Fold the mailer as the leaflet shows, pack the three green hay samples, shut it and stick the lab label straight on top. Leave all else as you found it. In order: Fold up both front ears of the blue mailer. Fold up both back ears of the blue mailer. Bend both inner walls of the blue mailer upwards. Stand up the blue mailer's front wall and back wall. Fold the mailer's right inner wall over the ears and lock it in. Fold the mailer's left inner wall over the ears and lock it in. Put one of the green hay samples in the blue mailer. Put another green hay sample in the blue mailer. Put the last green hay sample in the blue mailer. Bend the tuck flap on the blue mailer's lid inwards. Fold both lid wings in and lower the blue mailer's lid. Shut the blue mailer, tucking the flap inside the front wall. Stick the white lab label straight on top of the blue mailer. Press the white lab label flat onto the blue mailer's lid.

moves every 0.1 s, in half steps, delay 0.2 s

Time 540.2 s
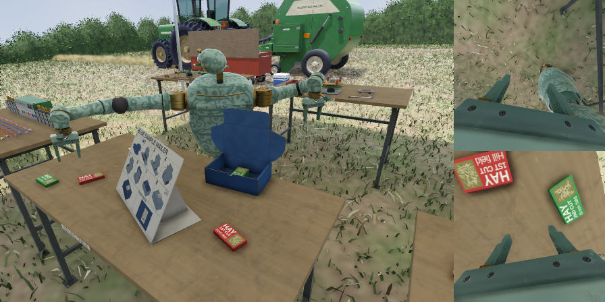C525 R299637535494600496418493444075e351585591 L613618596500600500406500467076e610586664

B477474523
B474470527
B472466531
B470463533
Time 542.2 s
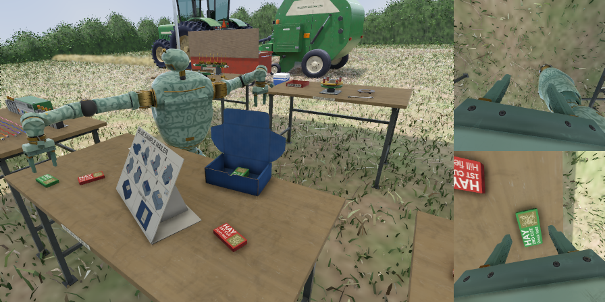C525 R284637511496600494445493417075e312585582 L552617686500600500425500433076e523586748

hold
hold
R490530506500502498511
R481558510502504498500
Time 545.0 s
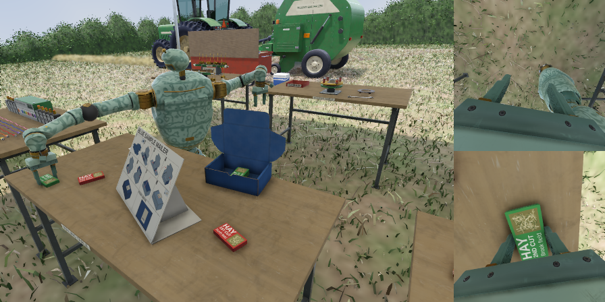C525 R279655513497600496442495418059e313590580 L552617686500600500425500433076e523586748

R500500500500500500497
hold
R500500500500500500497
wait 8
R502502500
hold
hold
hold
R500464500
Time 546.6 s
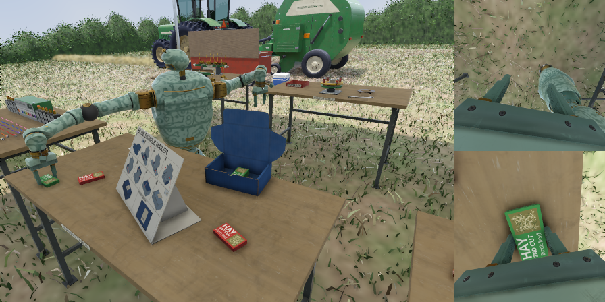C525 R279655513497600496442495418058e313590580 L552617686500600500425500433076e523586748

R502428500
R516412501498502500500
R539418500500506500500
R574438498500510498500
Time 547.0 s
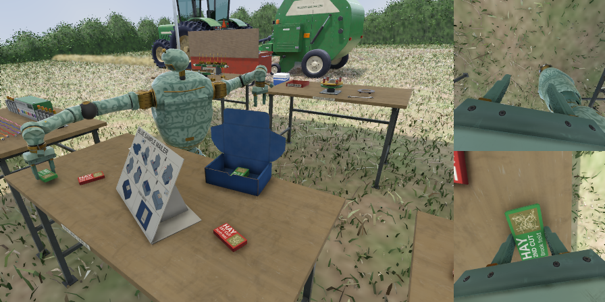C525 R280646513497600496442495418058e312588581 L552617686500600500425500433076e523586748

R607456498502516498500
R621466499502518498500
R625470498502518498500
R625470498501518496500
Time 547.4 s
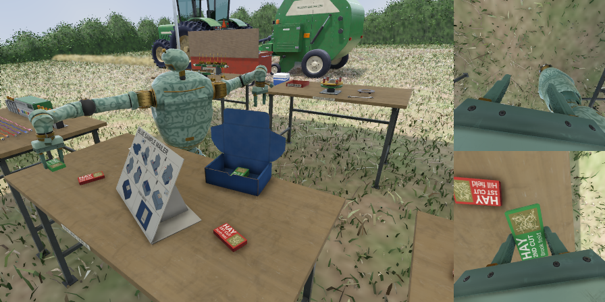C525 R298634513497600497435496424058e308585586 L552617686500600500425500433076e523586748

R627470499501518496500
R625470498503518497500
R626470496503518497500e528484463
R628472497503518497500e536480459
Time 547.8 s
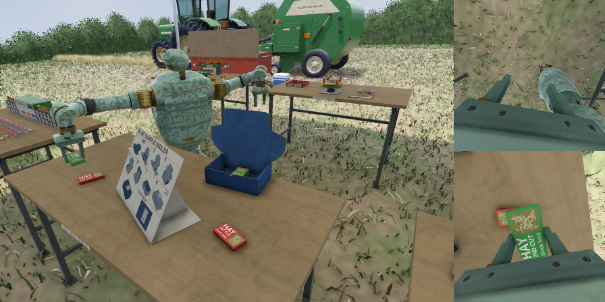C525 R324627513498600498426497433058e309584585 L552617686500600500425500433076e523586748

R617472499503516497500e534480464
R571484501500510498500e524490476
R526492502
hold
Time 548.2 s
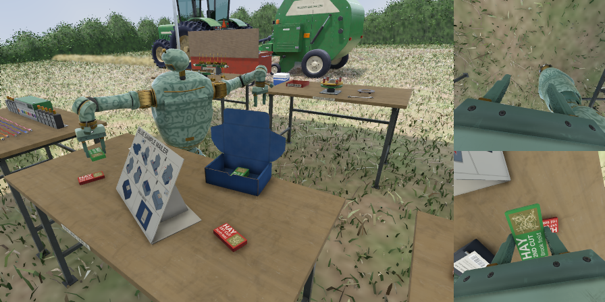C525 R349622512500600500418500442058e316580577 L552617686500600500425500433076e523586748

R498500500
hold
hold
B501503498
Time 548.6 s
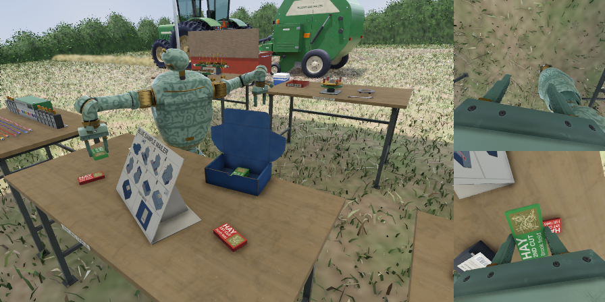C525 R350622512500600500418500443058e318580576 L552617686500600500425500433076e523586748

B503509493
B505515488
B508521483
B510527478
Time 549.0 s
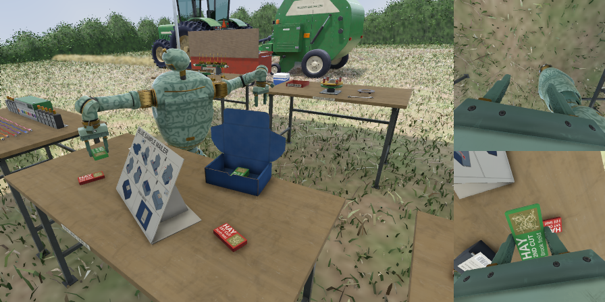C525 R350622513500600500417500444058e318580576 L554617685500600500425500434076e525586747

B512533473
B514539469
B516544466
B518548462
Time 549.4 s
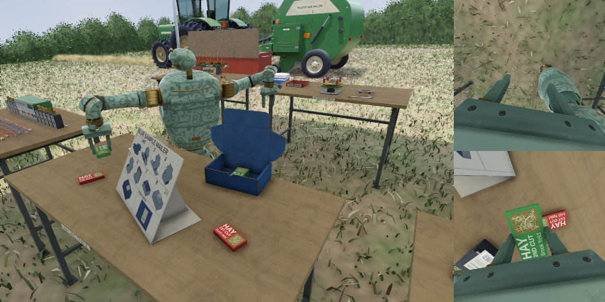C525 R352622519500600500413500450058e324580584 L567617676500600500420500440076e541586741

B520552458
B522556454
B523560451
B524563450
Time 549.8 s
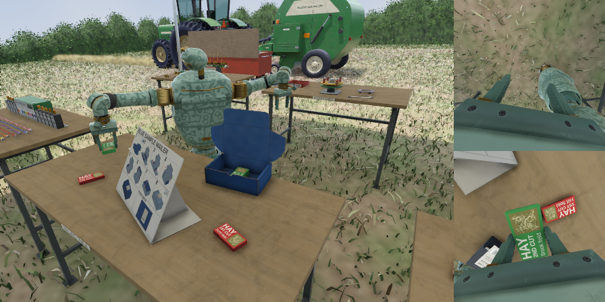C525 R355622527500600500409500459058e335580596 L585617662500600500414500448076e568586728

B525565448
B526567446
R500500500 B527568444
B527568445
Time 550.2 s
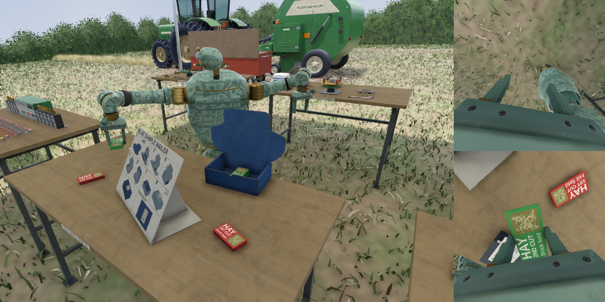C525 R362621541500600500403500475058e351580609 L611617634500600500407500463076e602586705

B528569444
B527569445
B527568445
B526566447
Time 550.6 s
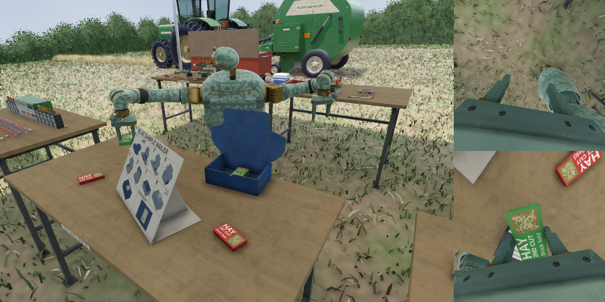C525 R369622551500600500401500490058e371580622 L629617607500600500403500477076e634586675

B525564448
B523561451
B522558454
B521555456
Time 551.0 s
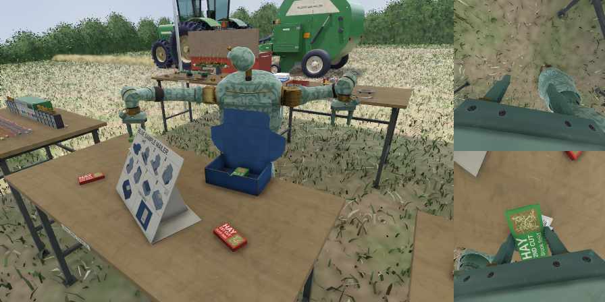C525 R379622560500600500400500506058e392580630 L645617574500600500400500493076e661586640

B519550459
B517546463
B515541467
B513536471
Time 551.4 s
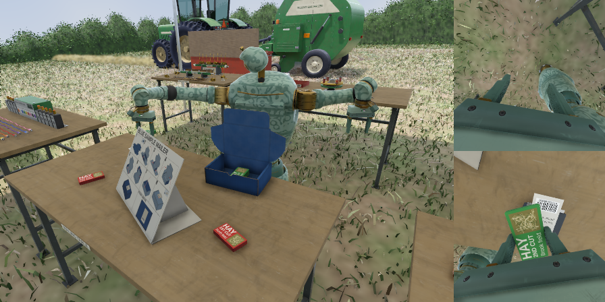C525 R390622568500600500402500520058e411580635 L655618542500600500400500508076e678586609

B511530476
B509524481
B507518485
B504512490
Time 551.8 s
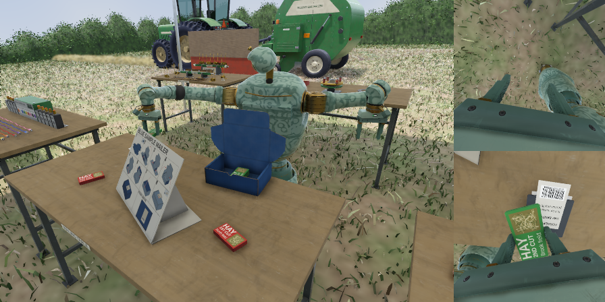C525 R396622571500600500404500528058e423580636 L658617524500600500401500516076e687586587

B502506495
hold
hold
hold
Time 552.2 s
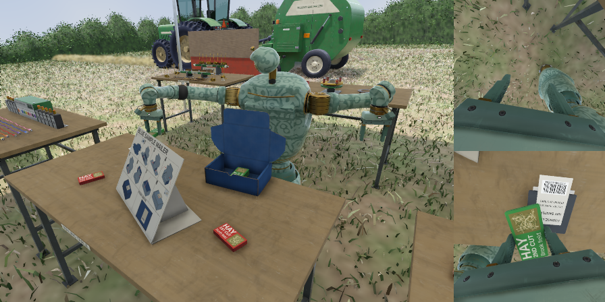C525 R398621572500600500405500531058e428580637 L658617518500600500402500519076e690586579

hold
hold
B503495505
B509484516
B515471528
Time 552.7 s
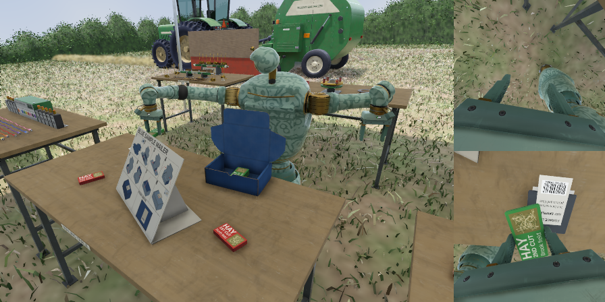C525 R397622572500600500405500531058e428580637 L658617518500600500402500519076e690586579

B519465535
B519466534
B514475525
hold
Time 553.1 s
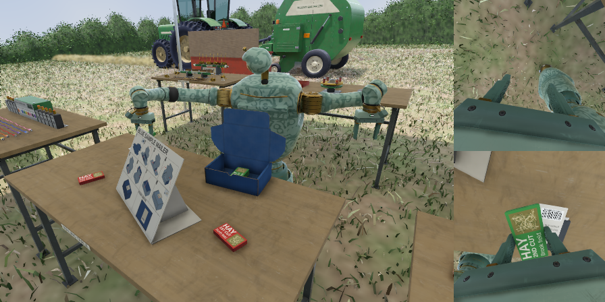C525 R388622557500600500403500522058e416580626 L653617526500600500401500510076e681586587

hold
hold
hold
hold
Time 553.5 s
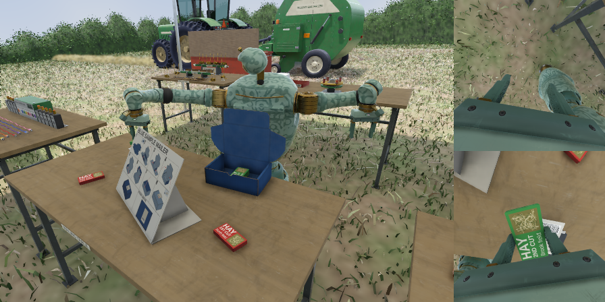C525 R386621552500600500402500519058e408580619 L651617528500600500400500507076e676586592

hold
hold
hold
hold
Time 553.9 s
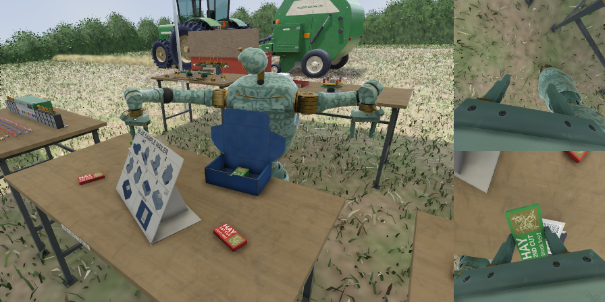C525 R386622552500600500402500519058e409580619 L651617528500600500400500507076e676586592

R553498501500504500500
R606498500500506500500
R629498499500506498500
R629498491498508498500
R624500476498508498500
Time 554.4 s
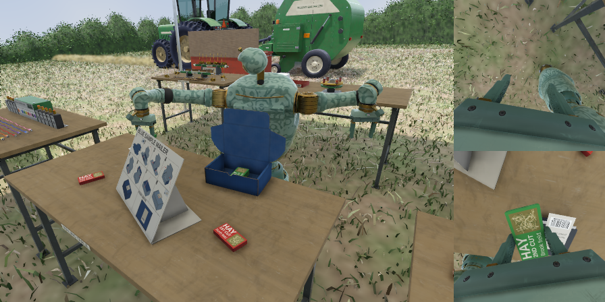C525 R393622552500600500402500521058e409581622 L651617528500600500400500507076e676586592

R618500458501508496500
R611500440501506496500
R607502429498506498500
R607502423498508498500
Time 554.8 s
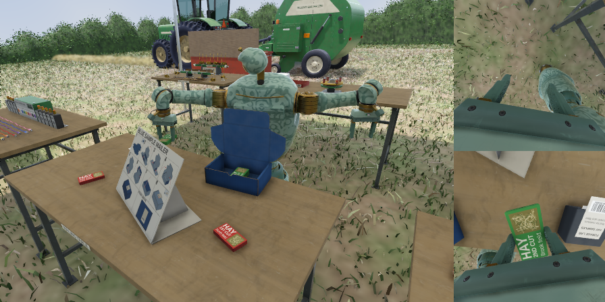C525 R423621547500600500404500527058e409581616 L651617528500600500400500507076e676586592

R605500422498508498500e525496395
R603500422498508498500e535494393
R604500424498506498500
R608502427498506498500
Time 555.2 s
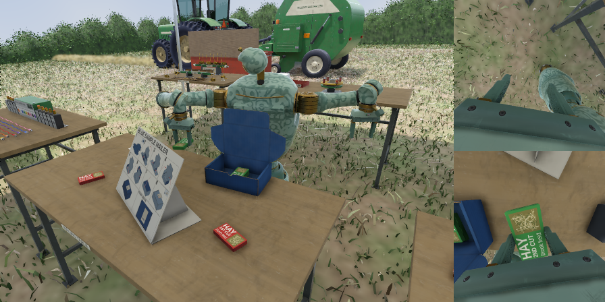C525 R443622533501600500405501532058e412580594 L651617528500600500400500507076e676586592

R609506431498508498500
R612510438498508498500
R616512447498508498500
R620516456498506498500
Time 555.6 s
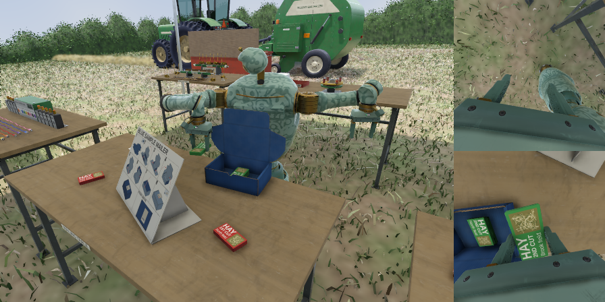C525 R468623516502600501407502537058e424580572 L651617528500600500400500507076e676586592

R623520461498506498500
R623520463498508498500
R615518468498508498500
R574512481
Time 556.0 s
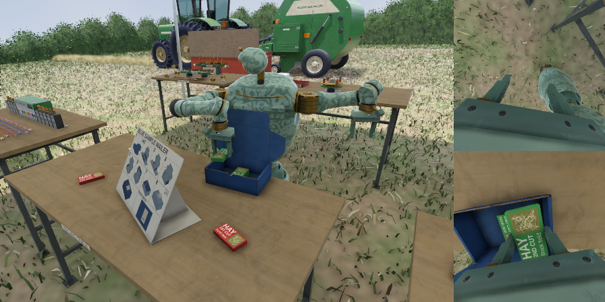C525 R493627506503600501409502542058e440583556 L651617528500600500400500507076e676586592

R528504494
hold
hold
R499530504e490530498
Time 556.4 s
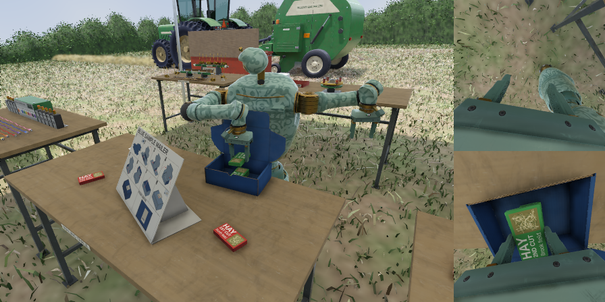C525 R509629502503600501411503545058e452585548 L651618528500600500400500507076e676586592

R496562509498502500500
R494570509500504500500
R498552508
R501540506
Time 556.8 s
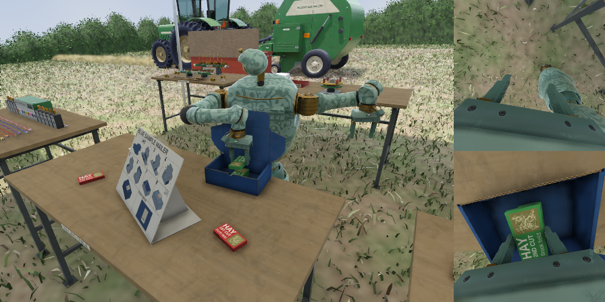C525 R509636503504600500411503546058e451591548 L651618528500600500400500507076e675587591

R500532502500500500518
R500520500
hold
hold
